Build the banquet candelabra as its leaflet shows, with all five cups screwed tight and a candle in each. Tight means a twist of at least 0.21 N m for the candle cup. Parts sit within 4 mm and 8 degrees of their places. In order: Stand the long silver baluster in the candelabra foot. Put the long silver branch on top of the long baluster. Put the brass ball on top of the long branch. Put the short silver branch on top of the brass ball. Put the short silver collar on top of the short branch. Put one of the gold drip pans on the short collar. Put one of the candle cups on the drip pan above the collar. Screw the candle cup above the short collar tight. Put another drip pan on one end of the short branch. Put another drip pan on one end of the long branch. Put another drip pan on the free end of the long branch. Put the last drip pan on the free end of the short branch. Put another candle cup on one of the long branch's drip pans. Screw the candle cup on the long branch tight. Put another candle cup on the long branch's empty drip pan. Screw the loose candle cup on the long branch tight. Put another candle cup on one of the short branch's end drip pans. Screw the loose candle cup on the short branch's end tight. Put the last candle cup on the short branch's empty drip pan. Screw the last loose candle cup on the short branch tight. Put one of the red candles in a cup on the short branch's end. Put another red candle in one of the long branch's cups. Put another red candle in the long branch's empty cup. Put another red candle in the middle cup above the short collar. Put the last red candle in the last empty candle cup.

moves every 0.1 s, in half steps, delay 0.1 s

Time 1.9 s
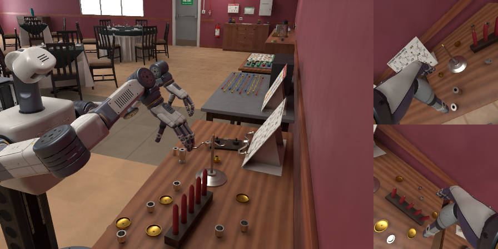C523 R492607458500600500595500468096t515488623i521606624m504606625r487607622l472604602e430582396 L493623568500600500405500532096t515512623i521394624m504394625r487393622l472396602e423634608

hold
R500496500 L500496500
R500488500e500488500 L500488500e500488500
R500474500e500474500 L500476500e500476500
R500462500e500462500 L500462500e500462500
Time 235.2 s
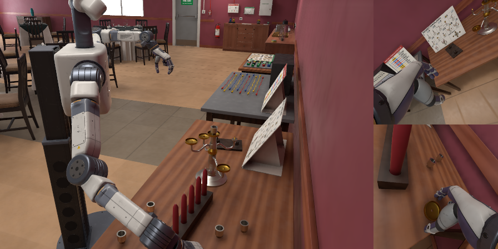C523 R505689404500600500590500544081t515498625i524595626m507594626r490540566l479539559e424625441 L468599675500600500403500524055t515488625i524418625m506418626r490460566l479461559e364553694

R500502500i500496500
Rt500503500i500496500m500495500
Rt500503500i500496500m500495500
Rt500503500i500496500m500495500
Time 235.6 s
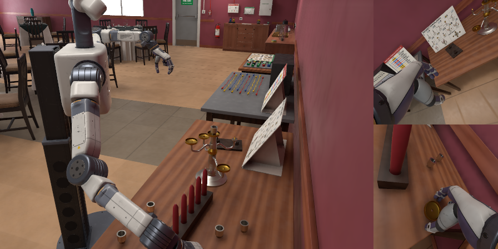C523 R505689404500600500590500544071t515503625i524589626m507588626r490540566l479539559e424625441 L468599675500600500403500524055t515488625i524418625m506418626r490460566l479461559e364553694

Rt500503500i500496500m500495500
Rt500503500i500496500m500495500
Rt500503500i500495500m500495500
Rt500503500i500495500m500495500
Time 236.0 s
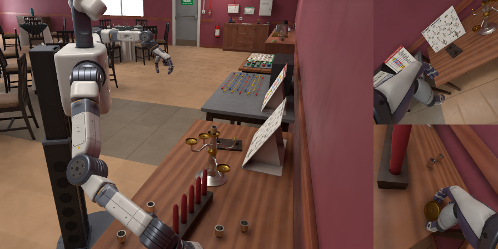C523 R505689404500600500590500544062t515506625i524584626m507582626r490540566l479539559e424625441 L468599675500600500403500524055t515488625i524418625m506418626r490460566l479461559e364553694

Rt500503500i500495500m500495500
Rt500503500i500495500m500494500
Rt500503500i500495500m500494500
Rt500504500i500495500m500494500
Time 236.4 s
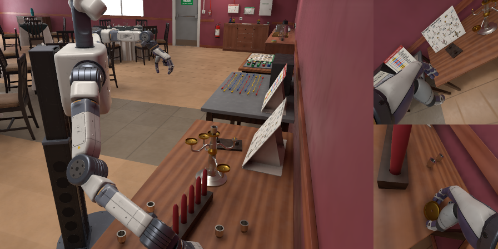C523 R505689404500600500590500544052t515509625i524578626m507575626r490540566l479539559e424625441 L468599675500600500403500524055t515488625i524418625m506418626r490460566l479461559e364553694

Rt500499500i500495500m500499500
Ri500494500
Rt500505500i500498500m500496499
Rt501513499i499497499m500494498r500500497l500501498
Rt501518499i499496499m499492498l501500497
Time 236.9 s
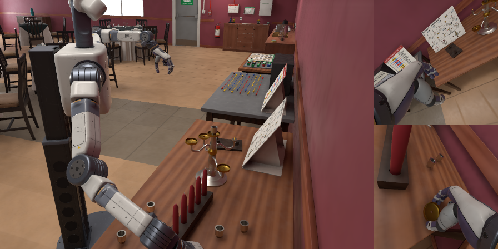C523 R505689404500600500590500544051t515508625i524574626m507573626r490540566l479539559e424625441 L468599675500600500403500524055t515488625i524418625m506418626r490460566l479461559e364553694

Ri499495499r500500497l501501497
R500494500t500517499i499492499m500491498r500500497l501501498
R500484500t500516498l501501498
R500476500m500490497r500500497l500500498
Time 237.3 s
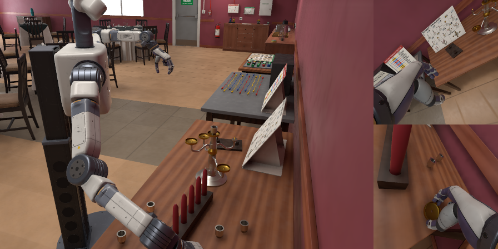C523 R505688404500600500590500544048t515510625i524574626m506573626r490540562l479540556e424625441 L468599675500600500403500524055t515488625i524418625m506418626r490460566l479461559e364553694

R500474500
R500478500r500501497l500500498
hold
Rr500501498l500501498
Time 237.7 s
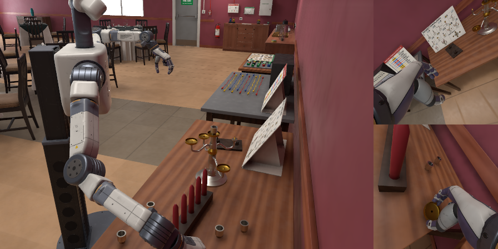C523 R505683404500600500590500544048t515510624i524574626m506573625r490540559l478540553e422624440 L468599675500600500403500524055t515488625i524418625m506418626r490460566l479461559e364553694

R500500500
Rr500501498
R502496501
R502484504
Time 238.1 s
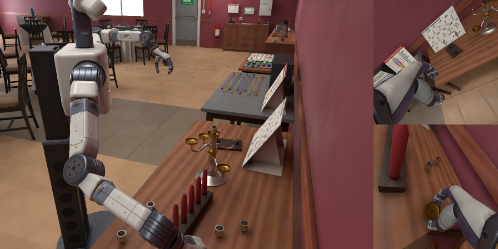C523 R505683404500600500590500544048t515510624i524574626m506573625r490542556l478541552e422624440 L468599675500600500403500524055t515488625i524418625m506418626r490460566l479461559e364553694

R503468509r500502499l500501499
R508450524
R516438542
R524434562500498500500
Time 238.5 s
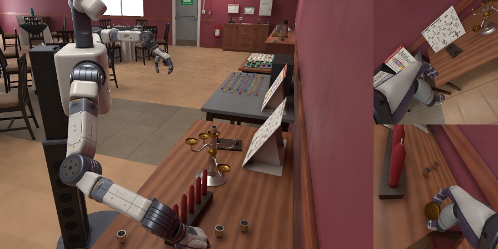C523 R507674409500600500590500544048t515510624i524574626m506573625r490543556l478542551e419624439 L468599675500600500403500524055t515488625i524418625m506418626r490460566l479461559e364553694

R530432578
R534434587503496499500
R535436593
R536440594500496500500
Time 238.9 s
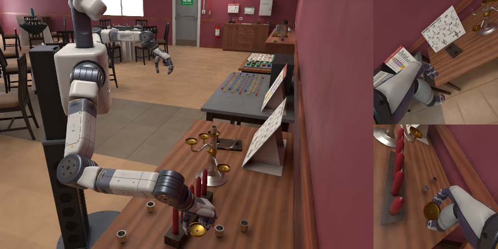C523 R514660427500600500589500546048t515510624i524574626m506573625r490543556l478542551e419624439 L468599675500600500403500524055t515488625i524418625m506418626r490460566l479461559e364553694

R538442595500496500500
R539444598
R539450598502496501500
R539452598500494500500
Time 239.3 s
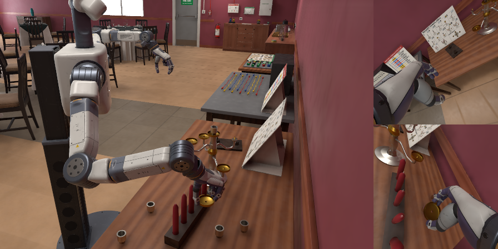C523 R522648447500600500588500548048t515510624i524574626m506573625r490543556l478542551e425623440 L468599675500600500403500524055t515488625i524418625m506418626r490460566l479461559e364553694

R539452598501494498500
R539452600503494499500
R539454600
R539456600500496500500
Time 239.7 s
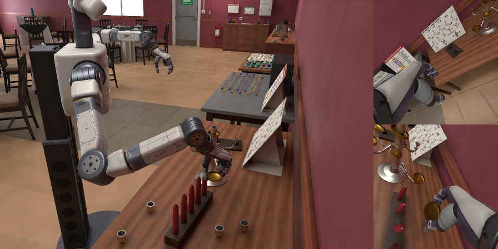C523 R530638468500600500586500552048t515510624i524574626m506573625r490543556l478542551e437621442 L468599675500600500403500524055t515488625i524418625m506418626r490460566l479461559e364553694

R539458600500494500500
R540458603501494498500
R540460603501494498500
R540460603e577500561
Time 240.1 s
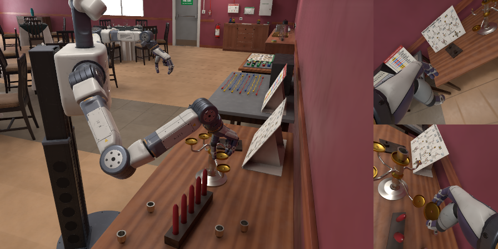C523 R538630489500600500583500555048t515510624i524574626m506573625r490543556l478542551e452620449 L468599675500600500403500524055t515488625i524418625m506418626r490460566l479461559e364553694

R541462604500496500500
R541464604500496500500
R540466603501496498500
R540468603
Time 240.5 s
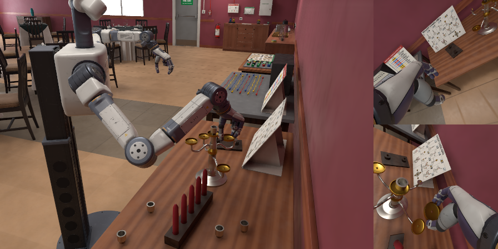C523 R547622511500600500582500557048t515510624i524573626m506573625r490543556l478542551e468618464 L468599675500600500403500524055t515488625i524418625m506418626r490460566l479461559e364553694

R540472603500498500500
R537478596500498500500
R533484584t499516498i500496499
R527494568501498498500
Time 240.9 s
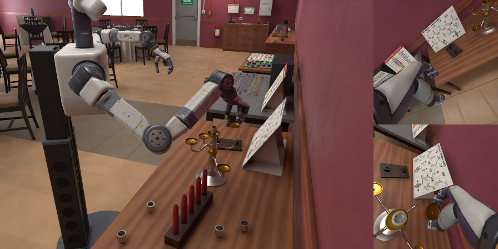C523 R554617531499600500581501558047t515510624i524571625m506573626r490543556l478542551e479613479 L468599675500600500403500524055t515488625i524418625m506418626r490460566l479461559e364553694

R519504551
R510516528
R505520511
R502516501
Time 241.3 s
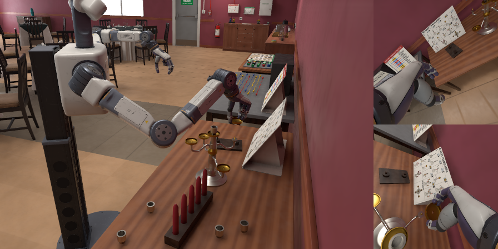C523 R557620539500600500581500559047t515511624i524571625m506573626r490543556l478542551e481613484 L468599675500600500403500524055t515488625i524418625m506418626r490460566l479461559e364553694

hold
hold
hold
R499512502
R501528503
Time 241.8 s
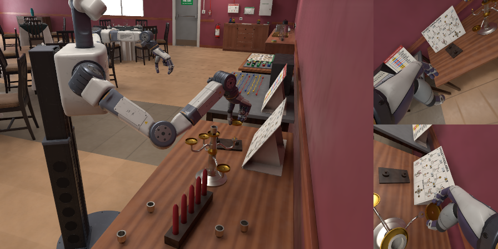C523 R557620539500600500581500559047t515511624i524571625m506573626r490543556l478542551e480614484 L468599675500600500403500524055t515488625i524418625m506418626r490460566l479461559e364553694

R499546504
R500554507
R500554507
R499546504
